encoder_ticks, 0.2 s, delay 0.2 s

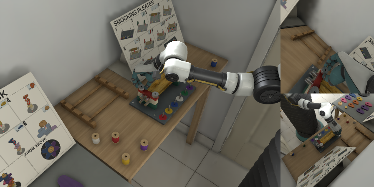R joints 26 7 72 -9 -61 22, 595 -326 95, 4 -3 -100, 93 -37 5, 17, tips 13 30 124, 23 65 125, 5 60 125, -10 43 56, -22 42 51. Torso joints 408. Base. Camera 536 402 789, 6 -70 -71, -99 -12 3
2349,2124,2867,1950,1358,2300,17,13,30,124,23,65,125,5,60,125,-10,43,56,-22,42,51,408,0,0,2048

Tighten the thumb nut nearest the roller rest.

2350,2123,2865,1947,1359,2304,36,14,20,124,23,74,125,5,73,125,-10,41,59,-22,40,54,408,0,0,2048
